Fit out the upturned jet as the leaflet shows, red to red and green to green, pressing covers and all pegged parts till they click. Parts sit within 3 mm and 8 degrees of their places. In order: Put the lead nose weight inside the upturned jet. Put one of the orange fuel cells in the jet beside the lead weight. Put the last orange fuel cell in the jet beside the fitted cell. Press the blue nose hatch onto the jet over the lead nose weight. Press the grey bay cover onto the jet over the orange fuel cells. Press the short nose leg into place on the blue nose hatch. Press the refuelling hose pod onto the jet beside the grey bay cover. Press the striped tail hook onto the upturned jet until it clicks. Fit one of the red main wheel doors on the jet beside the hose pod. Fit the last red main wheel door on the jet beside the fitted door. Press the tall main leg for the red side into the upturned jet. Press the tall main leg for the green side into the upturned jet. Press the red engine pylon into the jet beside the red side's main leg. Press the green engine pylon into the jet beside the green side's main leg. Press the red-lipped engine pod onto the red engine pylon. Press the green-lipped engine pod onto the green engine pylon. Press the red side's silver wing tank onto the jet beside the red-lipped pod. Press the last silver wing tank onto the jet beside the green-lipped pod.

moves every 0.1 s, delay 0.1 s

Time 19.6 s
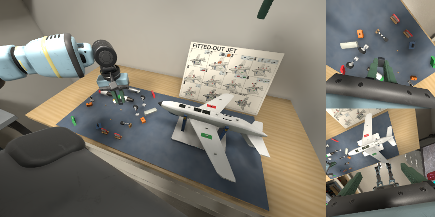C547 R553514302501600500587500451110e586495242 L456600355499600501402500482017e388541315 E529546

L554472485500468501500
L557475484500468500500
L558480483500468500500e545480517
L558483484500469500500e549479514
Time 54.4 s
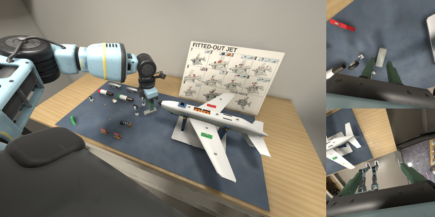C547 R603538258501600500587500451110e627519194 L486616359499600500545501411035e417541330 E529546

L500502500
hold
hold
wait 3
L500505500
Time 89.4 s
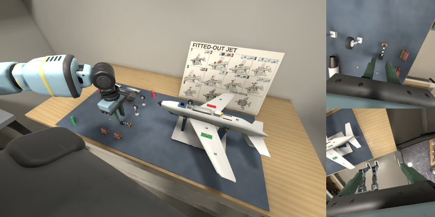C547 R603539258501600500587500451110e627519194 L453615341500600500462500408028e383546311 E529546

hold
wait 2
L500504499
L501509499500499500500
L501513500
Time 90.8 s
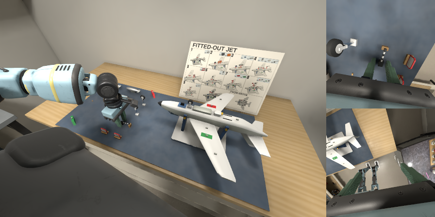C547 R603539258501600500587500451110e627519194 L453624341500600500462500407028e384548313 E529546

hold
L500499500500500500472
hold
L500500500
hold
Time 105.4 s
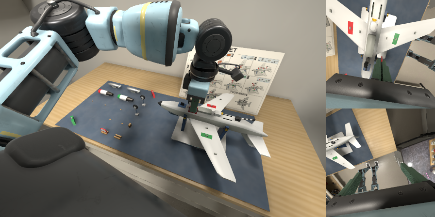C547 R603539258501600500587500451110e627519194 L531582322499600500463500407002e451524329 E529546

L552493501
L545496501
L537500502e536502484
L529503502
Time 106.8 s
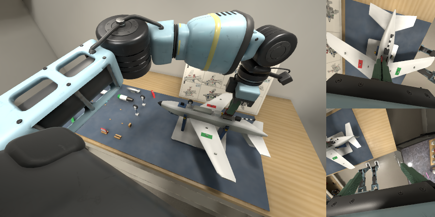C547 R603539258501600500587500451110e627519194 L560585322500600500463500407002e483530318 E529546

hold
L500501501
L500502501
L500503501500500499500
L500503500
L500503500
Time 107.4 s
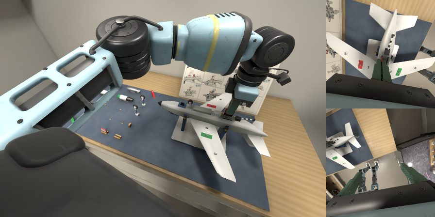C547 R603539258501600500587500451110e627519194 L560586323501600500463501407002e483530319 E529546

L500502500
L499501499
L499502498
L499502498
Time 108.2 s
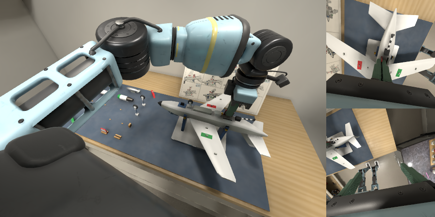C547 R603539258501600500587500451110e627519194 L560588322501600501463501407002e482531319 E529546

L500504501
hold
hold
L500501500500500500511
hold
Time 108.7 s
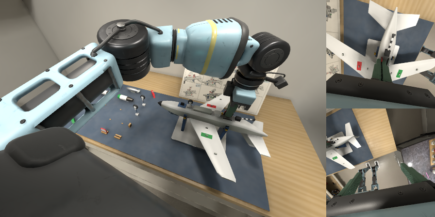C547 R603539258501600500587500451110e627519194 L560589322501600500463500407002e482532319 E529546

hold
hold
hold
hold
L500493500
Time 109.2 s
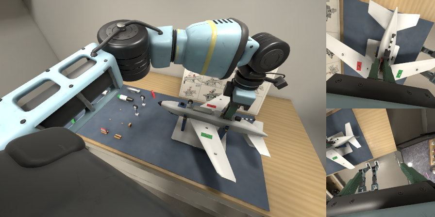C547 R603539258501600500587500451110e627519194 L560589322501600500463500407013e482532319 E529546

L500484500
L497478500e498486498
L491478500e492485501
L477482501e477487509
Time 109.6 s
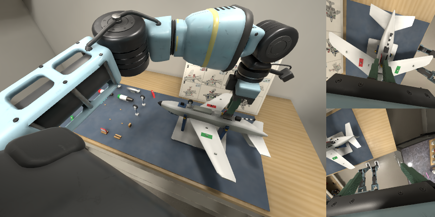C547 R603538258501600500587500451110e627519194 L559582322501600500463501407013e482528319 E529546

L462487502e464488515
L448494503e450493519
L439501503e441498519
L435506503e437500515
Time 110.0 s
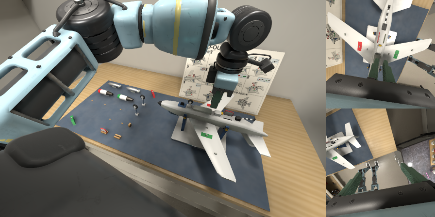C547 R603538258500600500587500451110e627519194 L540577323501600501463501407013e466523325 E529546

L435510502e438504510
L435512502499500501500e438507505
L436514503e438509500
L435515503e437512495
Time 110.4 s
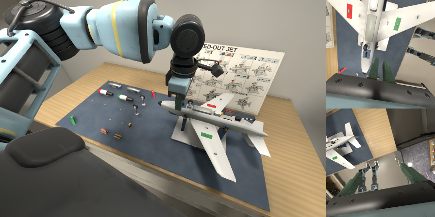C547 R603538258501600500587500451110e627519194 L512581325501600500463501407013e438525330 E529546

L436517502e438514490
L437518502
L437520503
L438521503500500502500
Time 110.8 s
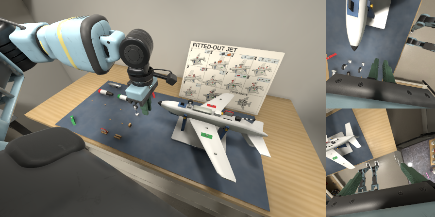C547 R603538258501600500587500451110e627519194 L484589326501600500463501407013e409531326 E529546

L439522502
L440523502
L441525502
L448525502
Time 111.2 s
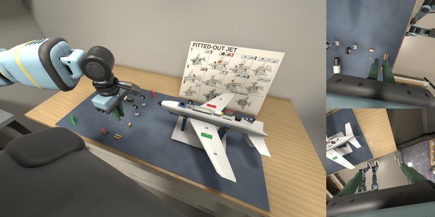C547 R603538258500600500587500451110e627519194 L457599328500600500463500407013e384541312 E529546

L456524502
L466522502
L475520501
L485516501
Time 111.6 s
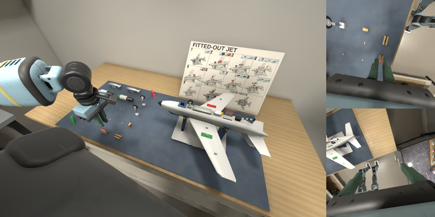C547 R603538258501600500587500451110e627519194 L439609329499600500462500407013e370548297 E529546

L493512501
L498506500
hold
hold
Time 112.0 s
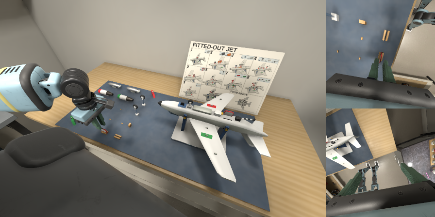C547 R603538258501600500587500451110e627519194 L436613329499600500462500407013e368549294 E529546

hold
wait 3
L500504500
L500508501
L500511501
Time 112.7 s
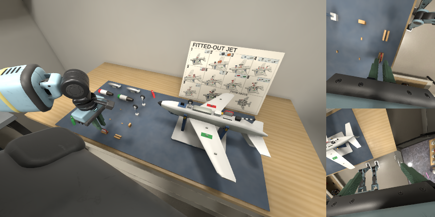C547 R603538258501600500587500451110e627519194 L436615329499600500463500407013e368549294 E529546

L501513500
L500512499
L500509500
L500506500
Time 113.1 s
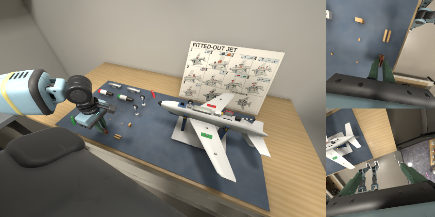C547 R603538258501600500587500451110e627519194 L436620329499600500462500407013e369549295 E529546

L500505500
hold
hold
hold
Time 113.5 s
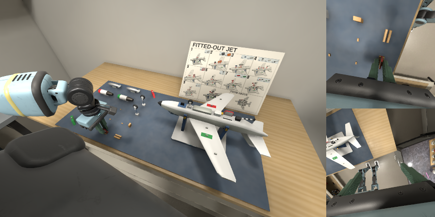C547 R603538258501600500587500451110e627519194 L436621329499600500462500407013e369549295 E529546

L500500500500500500487
hold
hold
hold
hold
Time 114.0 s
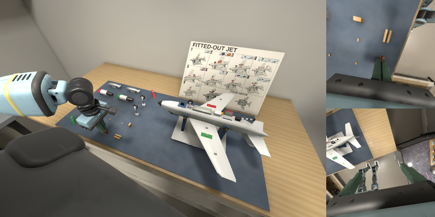C547 R603538258501600500587500451110e627519194 L436621329499600500462500407002e369549295 E529546

hold
L500497500
L500494500
L500491500
L502487500
L509480499
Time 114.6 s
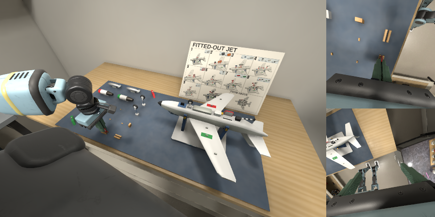C547 R603538258501600500587500451110e627519194 L436619329499600500462500407002e369549294 E529546

L518474499
L533471498
Re500500500 L547471496e529484537
L554473495e538478542
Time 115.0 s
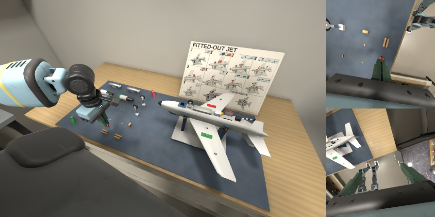C547 R603538258501600500587500451110e627519194 L444608328499600500463500407002e373547300 E529546

L557474496e545477541
L559478495e549479538
L560480496e554481534
L560482496e556481528
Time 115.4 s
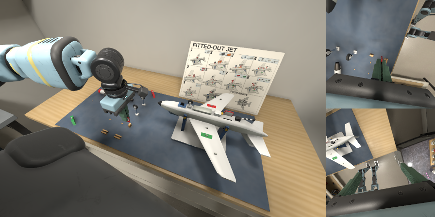C547 R603538258501600500587500451110e627519194 L469597326499600500463500407002e393537318 E529546

L561483495e559483523
L561484495e560484517
L562485495e561486512
L561486495e559489507
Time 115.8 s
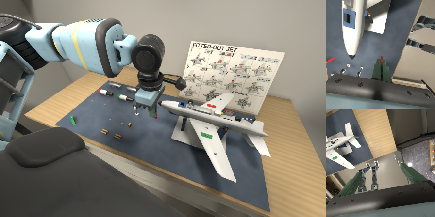C547 R603538258501600500587500451110e627519194 L496589323499600500463499407002e420529329 E529546

L562487495e561491502
L561489496e558492497
L561490496e558496493
L559492496e555498489
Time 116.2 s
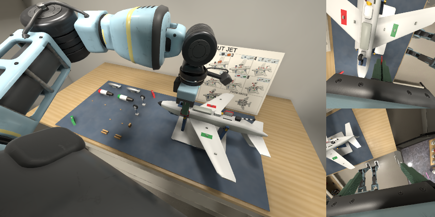C547 R603539258501600500587500451110e627519194 L524584321499600500463499407002e448525330 E529546

L556494496e553499485
L548497497e546501484
L540500498
L530504499
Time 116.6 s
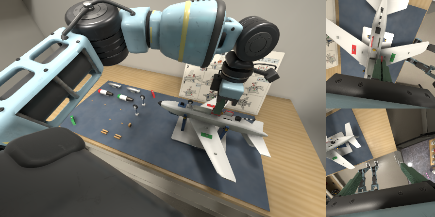C547 R603538258501600500587500451110e627519194 L548581318499600500463499407002e472525323 E529546

L521507500501500499500
L510509501
L503510501
L500506501
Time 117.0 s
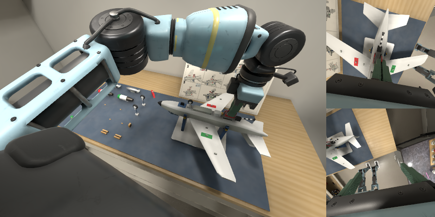C547 R603538258501600500587500451110e627519194 L558583318499600500463500407002e481528319 E529546

hold
hold
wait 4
L500501500
L499503500
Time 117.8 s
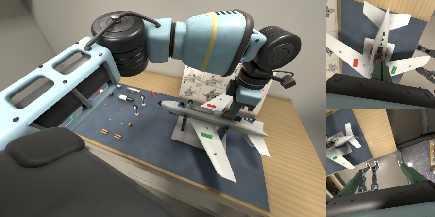C547 R603538258501600500587500451110e627519194 L558585318500600500463500407002e481528319 E529546

L499504500
L500503500
L500503500
L500503500
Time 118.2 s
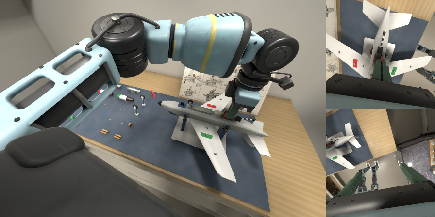C547 R603538258501600500587500451110e627519194 L558586318500600500463500407002e481529319 E529546

hold
L501500501
L501500502
L501501502
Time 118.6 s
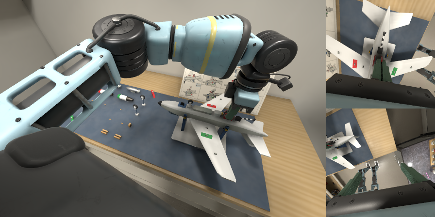C547 R603538258501600500587500451110e627519194 L558587318499600500463500407002e481530319 E529546

L500502501
L500504501
L500505500
L500504500
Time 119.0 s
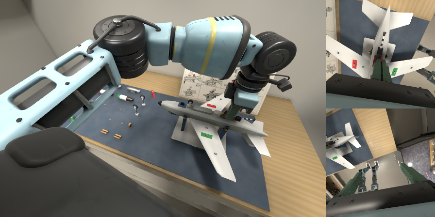C547 R603538258501600500587500451110e627519194 L558588318499600500463500407002e481530320 E529546

hold
L500502500
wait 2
L500502500500500500510
L500502500500500500509
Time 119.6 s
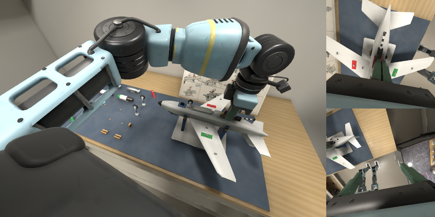C547 R603538258501600500587500451110e627519194 L558588318500600500463500407002e481531320 E529546

L500501500
hold
hold
hold
L500493500
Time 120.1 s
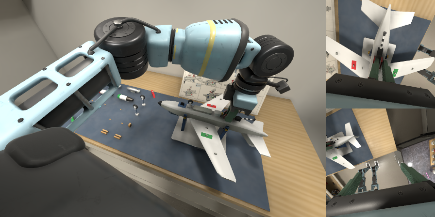C547 R603538258501600500587500451110e627519194 L558589318500600500463500407011e481531320 E529546

L500485500e499491498
L499481500e498486497
L497481501
L487483505
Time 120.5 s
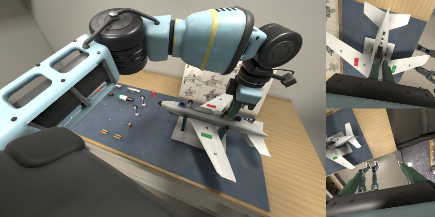C547 R603538258501600500587500451110e627519194 L558583318500600501463500407011e481527319 E529546

L475486510
L461490516
L451492520e451494517
L445495522e445495515
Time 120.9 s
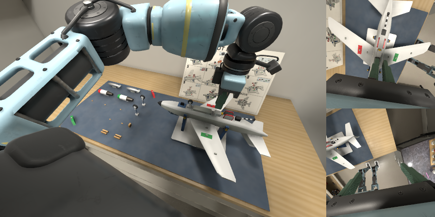C547 R603538258500600500587500451110e627519194 L545577324500600501463501407011e470524323 E529546

L443499522e444499512
L442502523e443504509
L443503523e444506505
L443507523e446510502
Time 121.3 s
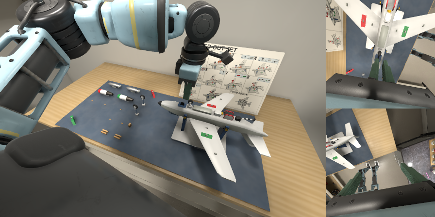C547 R603538258501600501587500451110e627519194 L519576334500600501463501407011e445523329 E529546

L444509523e449510498
L444512522e448511494
L445515521e451512491
L447519521
